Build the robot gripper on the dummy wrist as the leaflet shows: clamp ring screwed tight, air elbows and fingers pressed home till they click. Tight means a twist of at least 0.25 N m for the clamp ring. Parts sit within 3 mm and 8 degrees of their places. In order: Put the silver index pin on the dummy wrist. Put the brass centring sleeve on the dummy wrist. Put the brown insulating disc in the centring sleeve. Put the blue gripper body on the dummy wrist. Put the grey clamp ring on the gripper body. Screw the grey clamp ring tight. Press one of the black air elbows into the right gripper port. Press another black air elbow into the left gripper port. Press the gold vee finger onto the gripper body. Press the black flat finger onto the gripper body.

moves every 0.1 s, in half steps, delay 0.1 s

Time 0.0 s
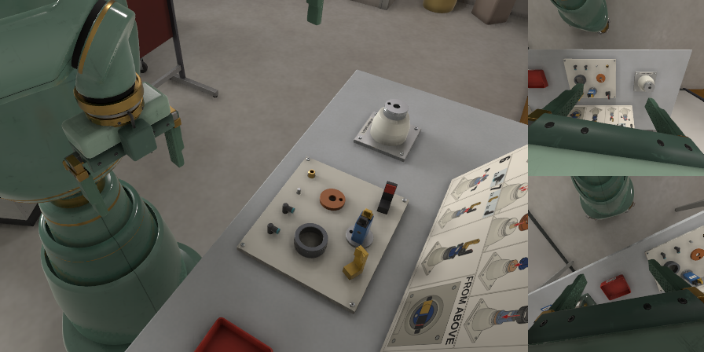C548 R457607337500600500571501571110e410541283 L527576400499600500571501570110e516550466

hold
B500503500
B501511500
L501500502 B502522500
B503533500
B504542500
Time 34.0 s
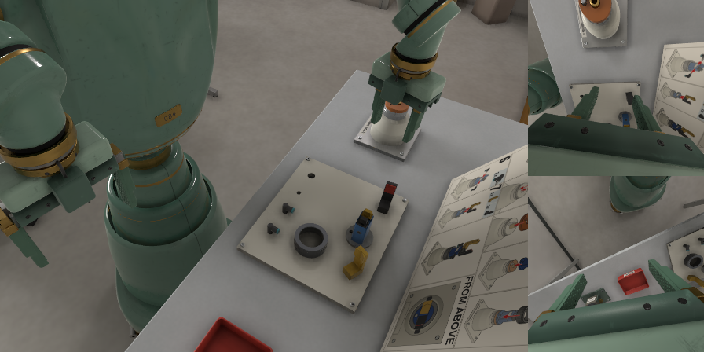C548 R444607319500600500571500571110e376548296 L556628387500600500573500431060e557574460

L477502445500426500500
L477502445500426500500
L477504445498426500500
L477506445498426500500
L477506445498426500500
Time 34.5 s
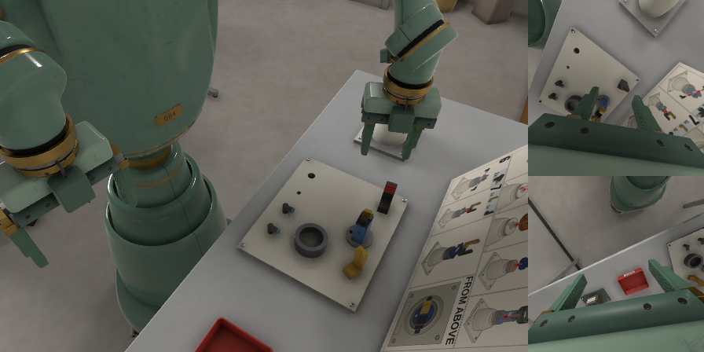C548 R444607319500600500571500571110e376548296 L551629372500600500600500491060e557573445

L479508445498426500500
L478512447500426500500
L478516447500426500500
L480518450498426500500
L482524456498432500500
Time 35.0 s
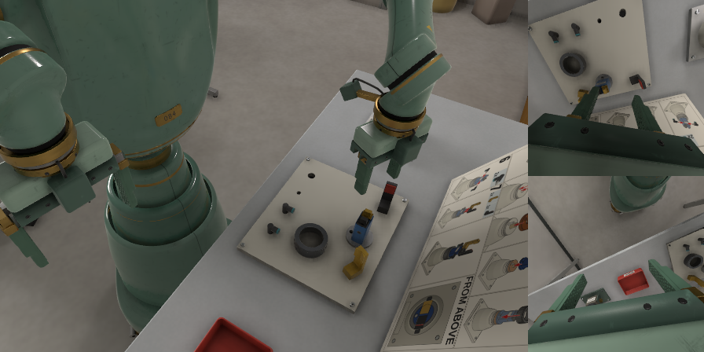C548 R444607319500600500571500571110e376548296 L545632358500600501583500555060e553571430

L486530467498440500500
L490530481498460500500
L495526495498480500500
L500514502
L500504502500498500500
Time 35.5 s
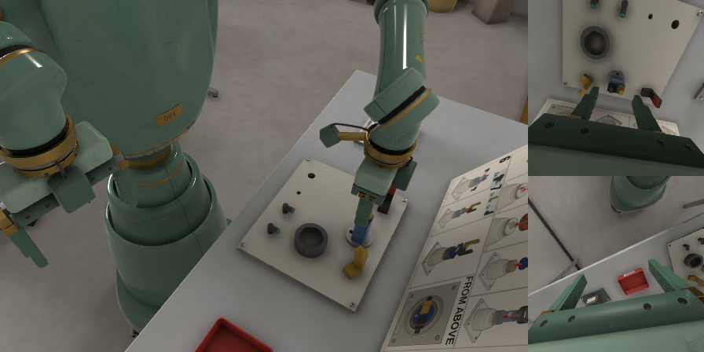C548 R444607319500600500570500571110e376548296 L542639351500600500551500586060e550573422

hold
hold
hold
hold
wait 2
L500520500500504500500
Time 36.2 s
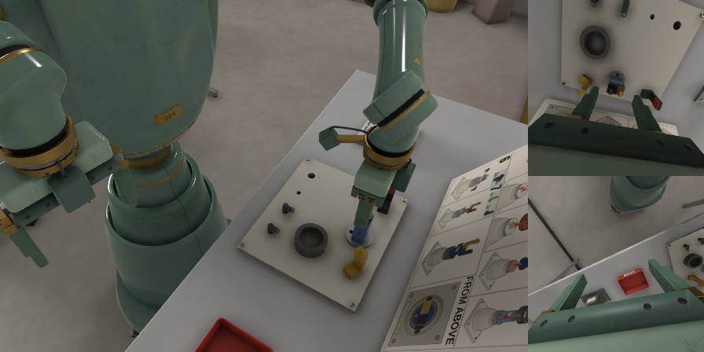C548 R444607319500600500571500571110e376548296 L542640351500600500551500586060e550574422

L500540500500506500500
L500552500
L500550500
L500540502
L500526502
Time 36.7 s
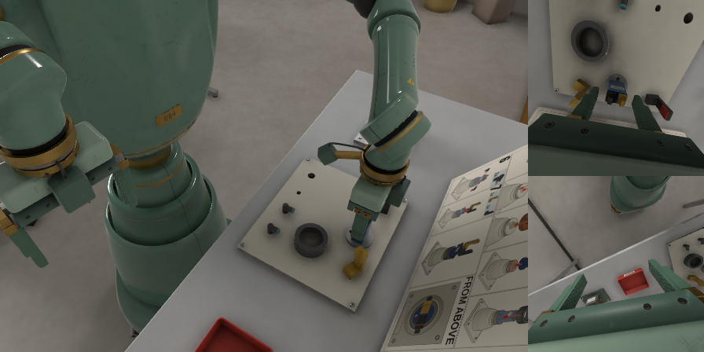C548 R444607319500600500571500571110e376548296 L542649351500600500553500585060e547579422

hold
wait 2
L500500500
hold
L498496500
hold
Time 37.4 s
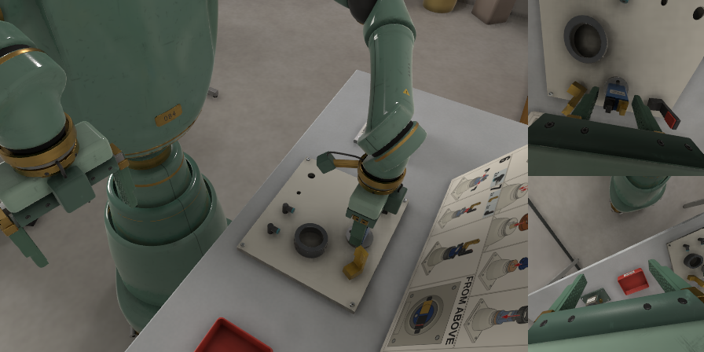C548 R444607319500600500571500571110e376548296 L542653351500600500553500585060e547581421

L500494502
hold
L500498500
hold
L498500500500500500460
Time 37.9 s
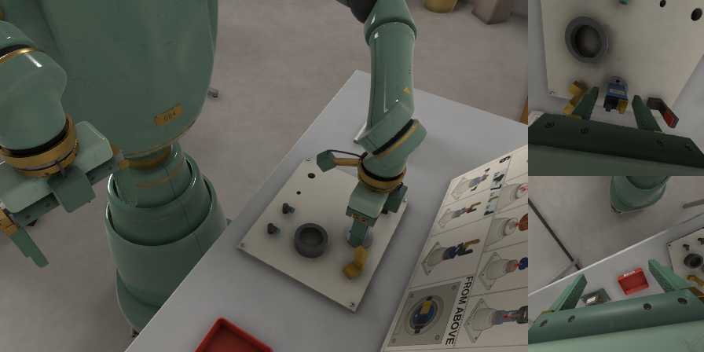C548 R444607319500600500571500571110e376548296 L542652351500600500553500585060e547581422

L500500502500500500460
L500498502500500500460
L500498500500500500467
hold
hold
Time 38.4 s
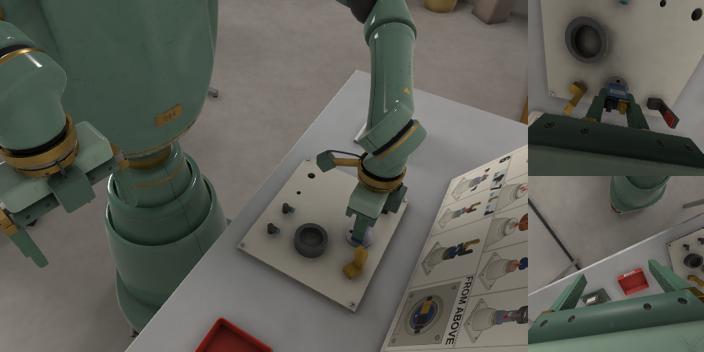C548 R444607319500600500571500571110e376548296 L542652351500600500553500585034e547581422

hold
L500498502
L500496502
L500480502
L502458507
L513436524
L521426547
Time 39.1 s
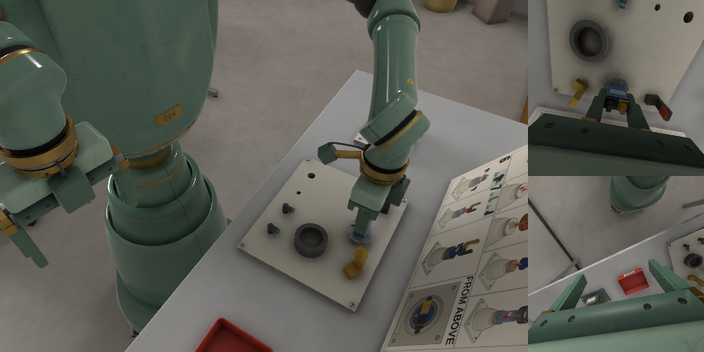C548 R444607319500600500571500571110e376548296 L542647352500600500553500585034e548579422

L531428566
L536438577
L539448584
L542452589
L543458591
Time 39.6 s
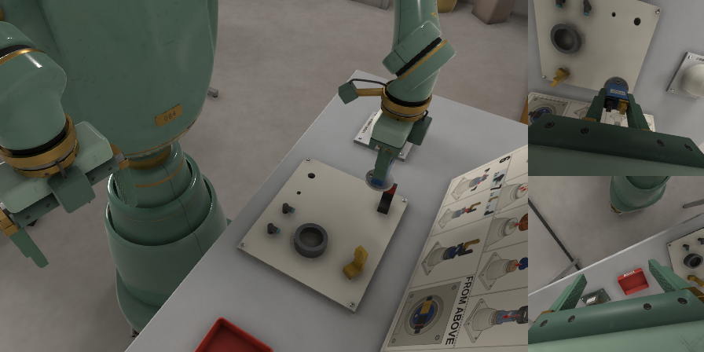C548 R444607319500600500571500571110e376548296 L551631370500600499553500585034e557569440

L542462593
L544466596
L544470596
L543476598
L545482598
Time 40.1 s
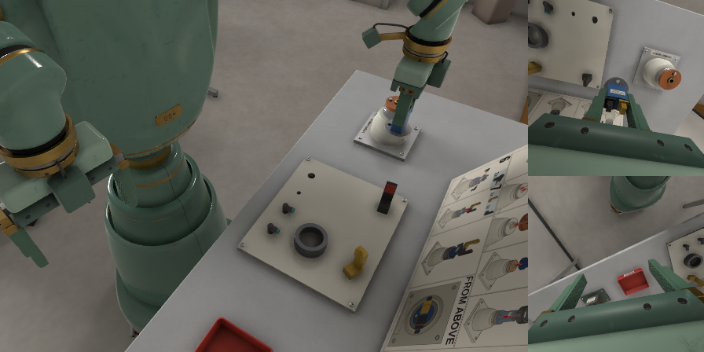C548 R444607319500600500571500571110e376548296 L562622393500600499553501585034e559563464

L545488598
L544496596
L536510579
L526524560
L514528533
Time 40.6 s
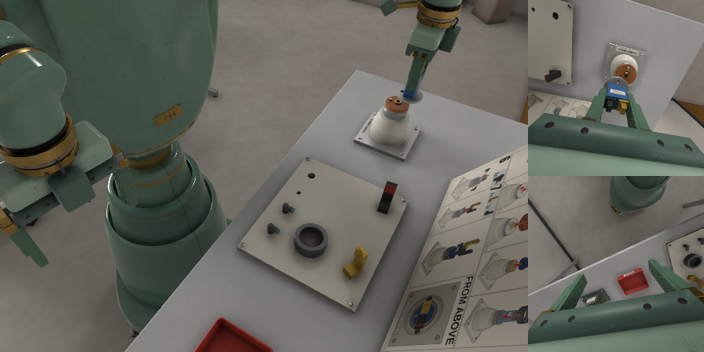C548 R444607319500600500571500571110e376548296 L573622416499600499553501585034e554561485

L505526512
L500514500
L498504500
hold
L500498502
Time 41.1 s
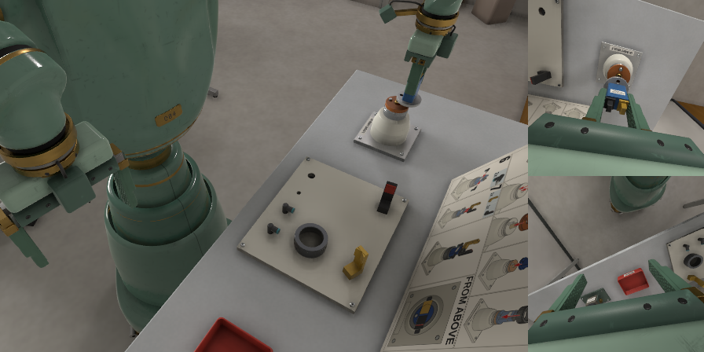C548 R444607319500600500571500571110e376548296 L574626418500600500553500585034e553563487

hold
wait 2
L498498501
L493500504
L490500506
L490500506
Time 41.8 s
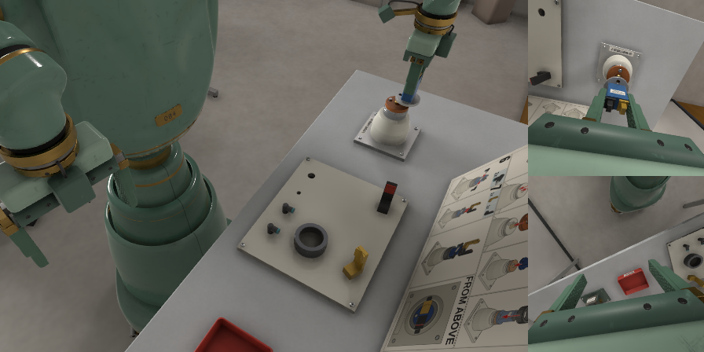C548 R444607319500600500571500571110e376548296 L574627419500600500553500585034e552562488

L490500506
L490500508
L490500508
L490502508
L492504506
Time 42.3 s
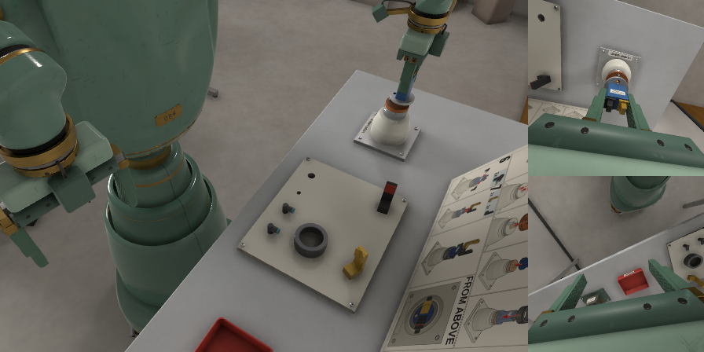C548 R444607319500600500571500571110e376548296 L571627421500600500553500585034e552562490

L493508504
L496510501
L498510501
L500508500
L500508500
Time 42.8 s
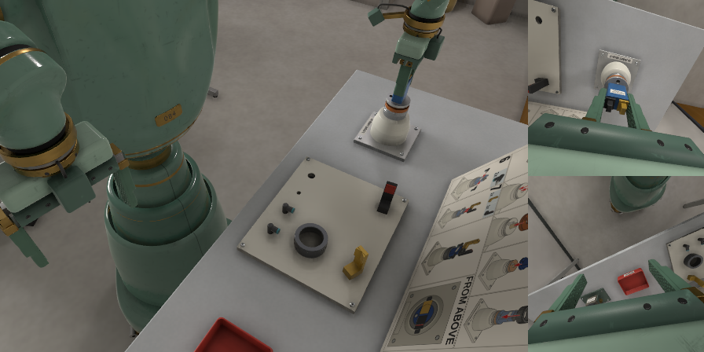C548 R444607319500600500571500571110e376548296 L570630421500600500553500585034e551563491

L500508500
hold
hold
hold
L500500500500500498516
hold
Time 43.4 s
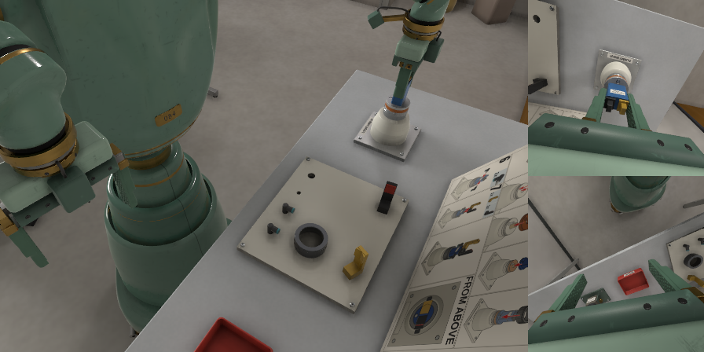C548 R444607319500600500571500571110e376548296 L570631421500600500553500585034e551563491

hold
hold
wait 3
L500482500
L500462500
L500444500
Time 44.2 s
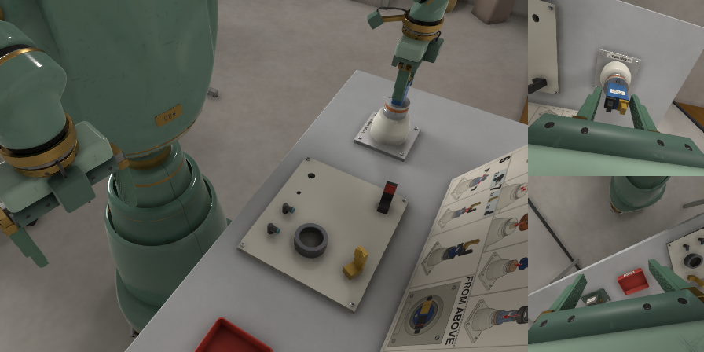C548 R444607319500600500571500571110e376548296 L571630421500600500553500585050e551563491

L497440497500500500503
L488450483
L474466465
L458486438
L444502418500500502506
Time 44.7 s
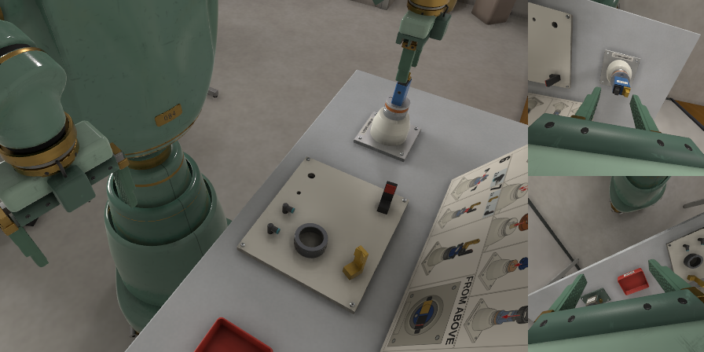C548 R444607319500600500571500571110e376548296 L568617418501600500553500585053e552560489

L437514408
L437520408500500500503
L436524410e519508410
L438528410498500500503
L438530410
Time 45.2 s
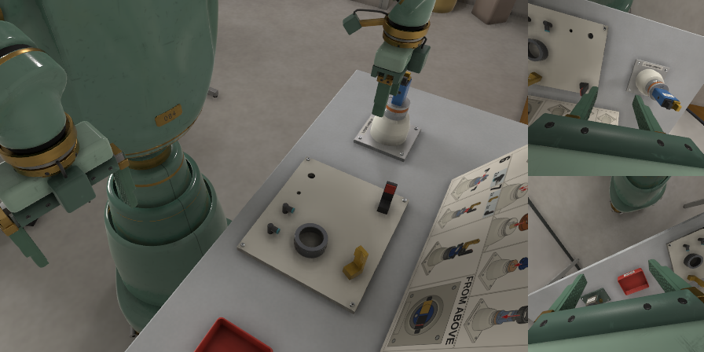C548 R444607319500600500571500571110e376548296 L553621395500600501553499585062e558563467

L438534410498500501504
L440536413
L439538415498500501503
L439540415
L441542413498500500503
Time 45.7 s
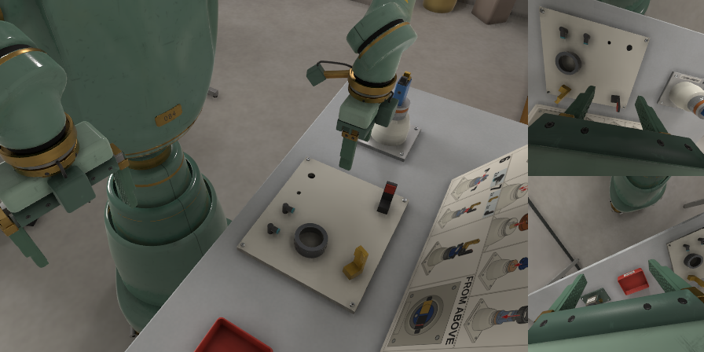C548 R444607319500600500571500571110e376548296 L537630372500600500553500585072e557568442

L443548415
L446552420498500500503
L451556432
L462556445
L479548468
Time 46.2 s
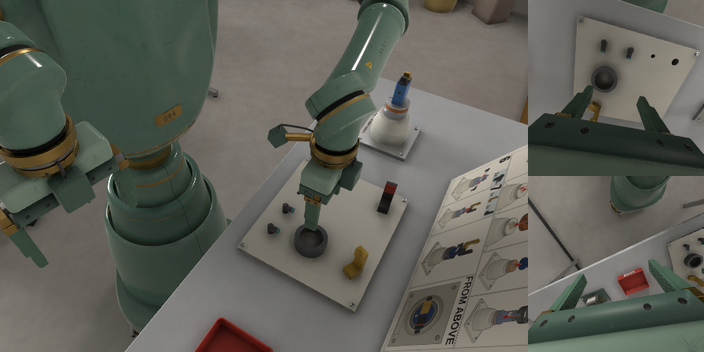C548 R444607319500600500571500571110e376548296 L522642352500600501553499585078e547576419

L493536488
L500518498
hold
L502500500
hold
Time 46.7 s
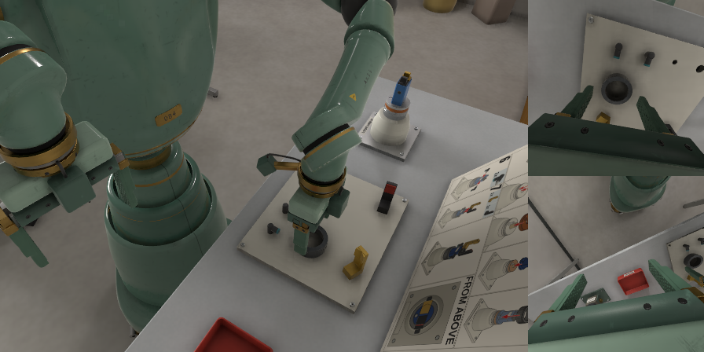C548 R444607319500600500571500571110e376548296 L519650347500600500553500585078e543581415

hold
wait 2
L500516502502500500500
L499534504
L499538504
L499528504
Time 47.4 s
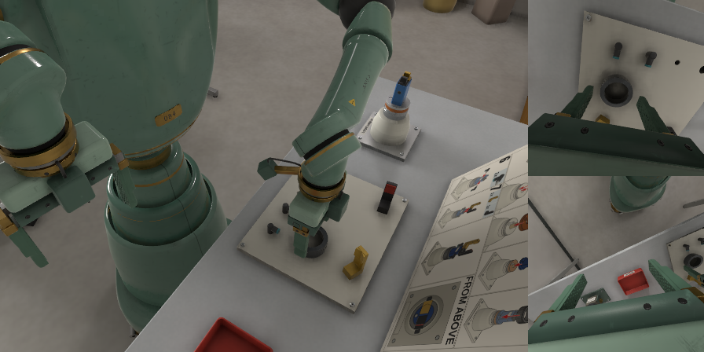C548 R444607319500600500571500571110e376548296 L519654347500600500553500585078e542583415

L500514502
hold
L500500500
hold
L500500500500500500460
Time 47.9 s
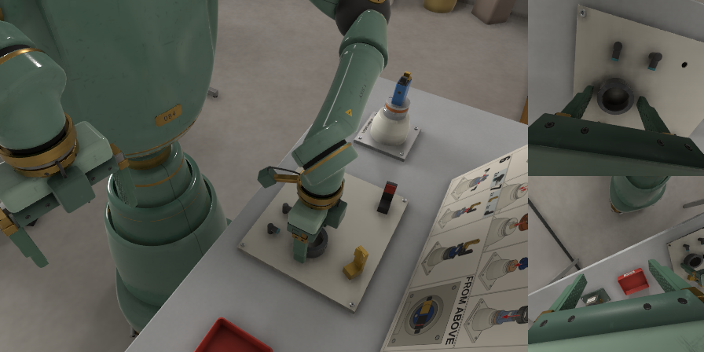C548 R444607319500600500571500571110e376548296 L519658348500600500553500585078e541585415

L498500500500500500460
L498498500500500500460
L500498502500500500490
L500498502500500500490
L500500502500500500490
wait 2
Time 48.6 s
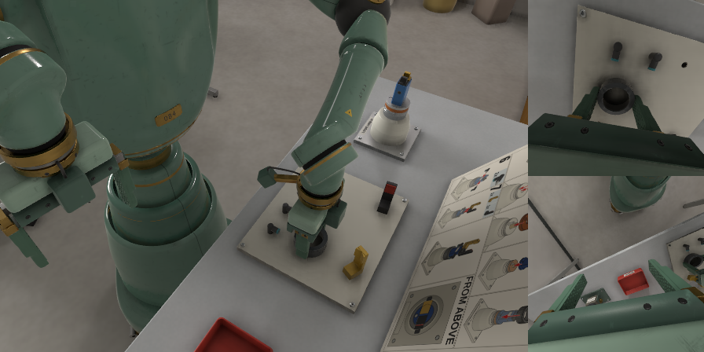C548 R444607319500600500571500571110e376548296 L519658348500600501553500585058e541585415

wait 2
L501480502
L506458508
L522440528
L536434552
L546432569
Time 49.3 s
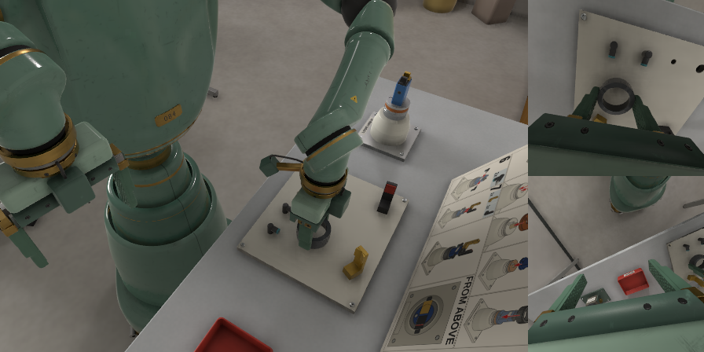C548 R444607319500600500571500571110e376548296 L521651350500600500553500585058e544581417

L551436577
L554440580
L556442580
L558444583
L557448585
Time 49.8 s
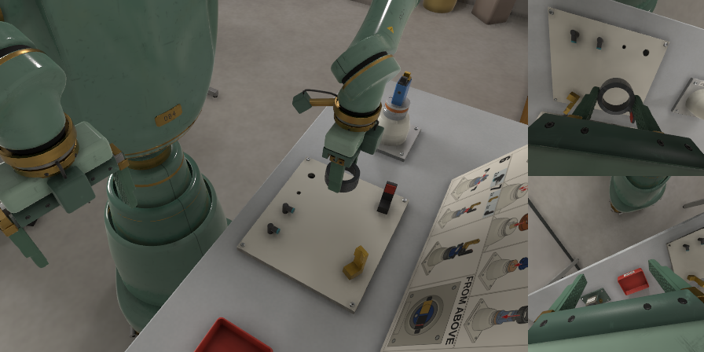C548 R444607319500600500571500571110e376548296 L534635369500600500553500585058e556570438

L557450586
L559452587
L559454587
L560454587
L560458589
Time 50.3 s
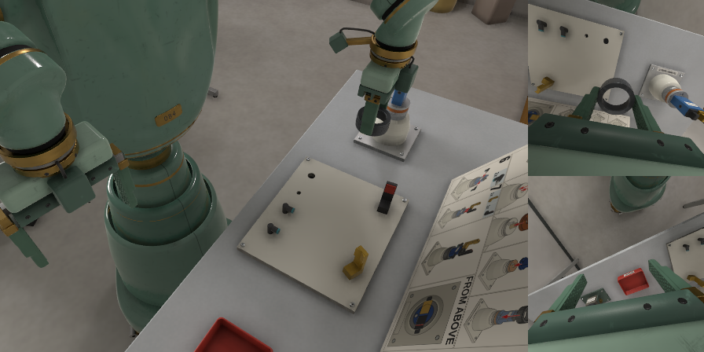C548 R444607319500600500571500571110e376548296 L549622391500600500553500585058e559562463

L561462592502502499500
L561468592
L560474589
L551490577
L539506557
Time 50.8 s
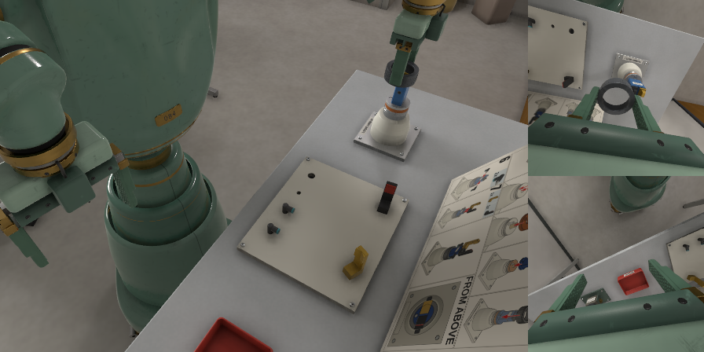C548 R444607319500600500571500571110e376548296 L565613413500600500554500584058e554558485

L523526533
L509538513
L501544502
L500542500
L498532501
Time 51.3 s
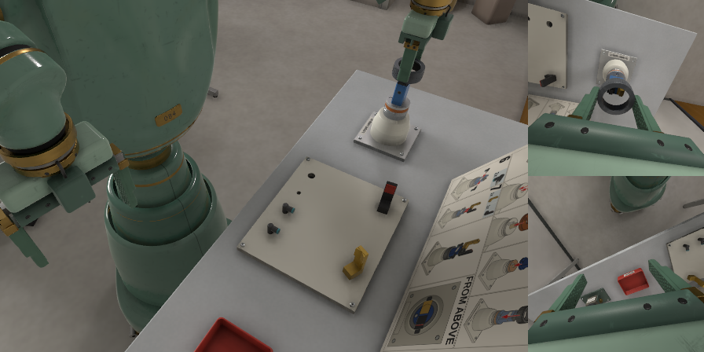C548 R444607319500600500571500571110e376548296 L571620421500600501553499585058e551560491

L498520501
hold
L500502500
hold
hold
hold
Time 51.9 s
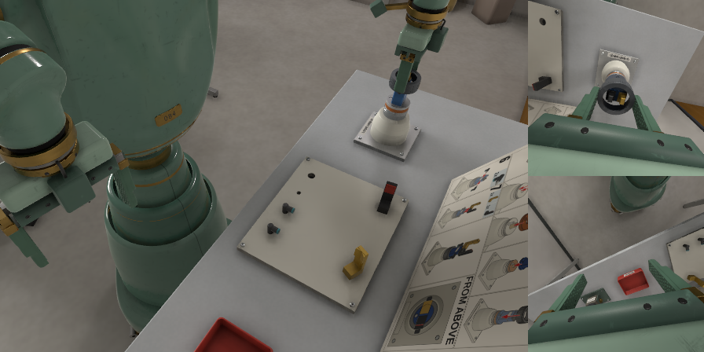C548 R444607319500600500571500571110e376548296 L570625421500600501553500585058e551561491

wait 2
L500500502
L500504502
L498510501
L498512500
L500510500498500500500
L500510502
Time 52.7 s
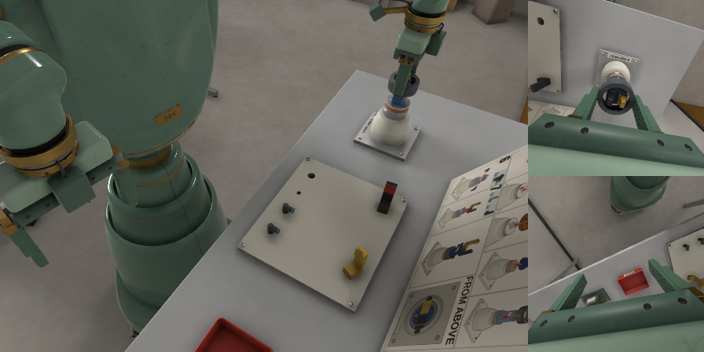C548 R444607319500600500571500571110e376548296 L570627421500600500553500585058e551562491

L500510502
L500510502
L500510500
L498512500
L498512500
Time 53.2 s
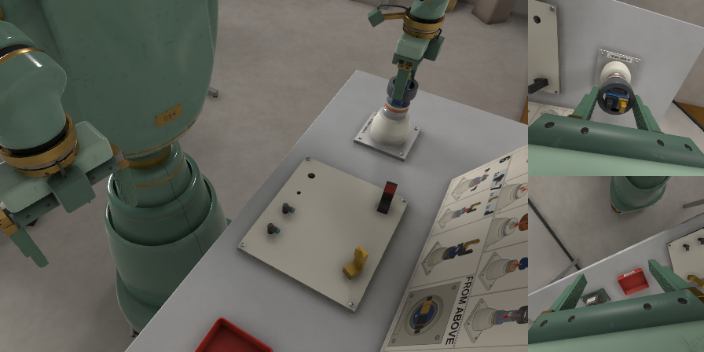C548 R444607319500600500571500571110e376548296 L570630421500600500553500585058e551562491

L500510500
L500510500
L500510500
L498510501
L498510501
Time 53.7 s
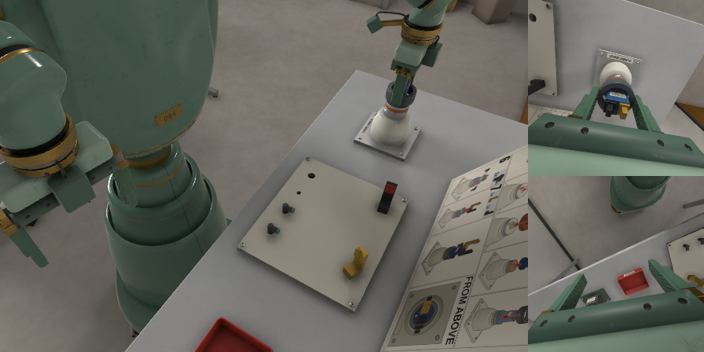C548 R444607319500600500571500571110e376548296 L570633421500600500553500585058e551563490

L500510502
L500510500
L500510500
L500510500
L500510500
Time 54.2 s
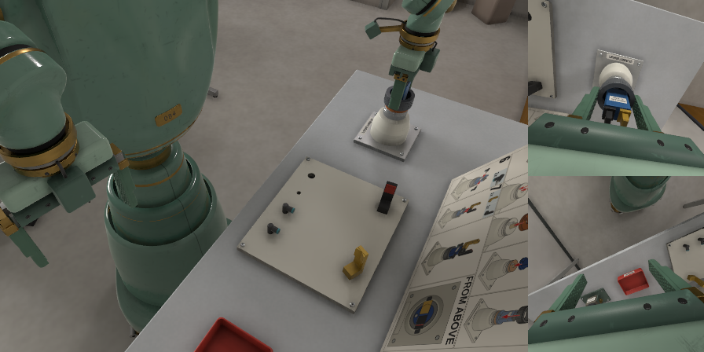C548 R444607319500600500571500571110e376548296 L570636421500600500553500585058e551564490

L500510500
L500510502
L500510502
hold
L500504502
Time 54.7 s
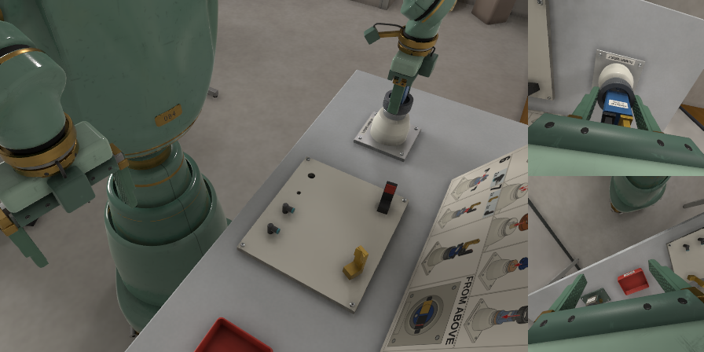C548 R444607319500600500571500571110e376548296 L570639421500600500553500585058e552565489

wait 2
L500504502502544500500
L500504502502590500500
L500504502502612500500
L500504502502614500500
L500504502502614500500
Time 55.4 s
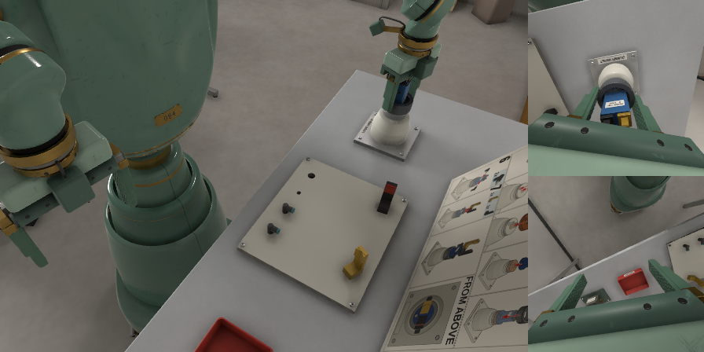C548 R444607319500600500571500571110e376548296 L570639421500600499587500549058e551566490

L500504502502614500500
L500504502502614500500
L501504502502614500500
L501504502502614500500
L501504502502614499500
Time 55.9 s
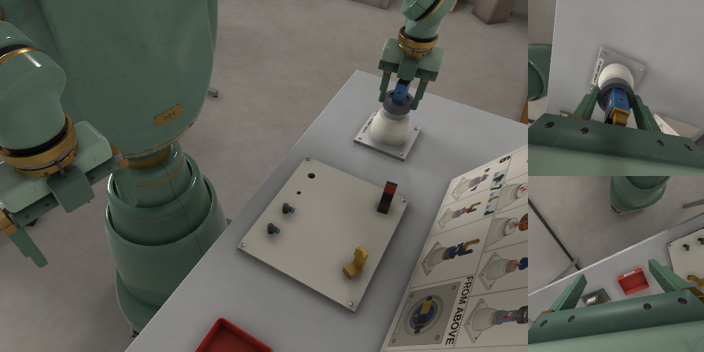C548 R444607319500600500571500571110e376548296 L570639421500600499587500451058e551567490

L501504502502616499500e500500500
L501504502502616500500
L502504500502614500500
L502504500502614500500
L502504500502614500500
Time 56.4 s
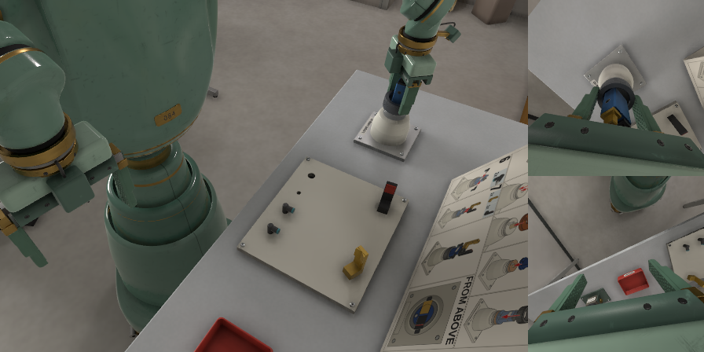C548 R444607319500600500571500571110e376548296 L570639421500600499505499400058e551567490

L502504500502614499500
L502504500502614499500
L502504500502614499500
L502504500502614499500e503496495
L502504500502608499500
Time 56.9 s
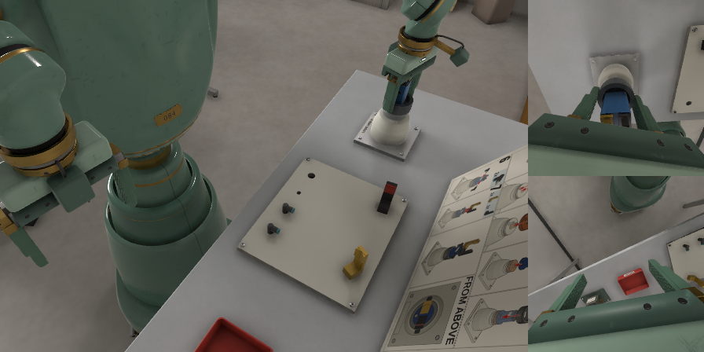C548 R444607319500600500571500571110e376548296 L570639421499600499418499443058e551569490

L502504500502570499500
L502504500500528498514
L502504500500506498500
hold
L498500500
